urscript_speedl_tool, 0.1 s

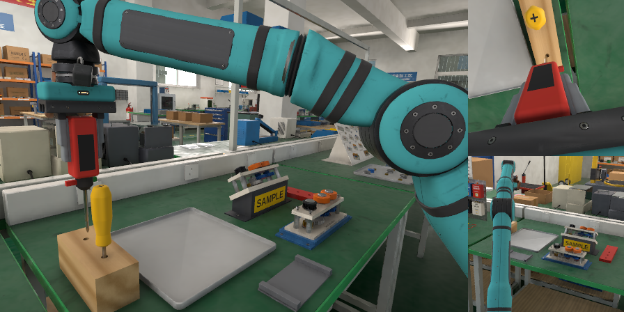R -270 102 496, 0 100 0, -68 0 -73, 42. Camera 340, 1 19 98, 100 -4 0

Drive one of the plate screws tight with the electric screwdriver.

speedl(in_tool([0.081, -0.184, -0.046, 0.03, 0.00, 0.00]), a=5)
rq_move(181)
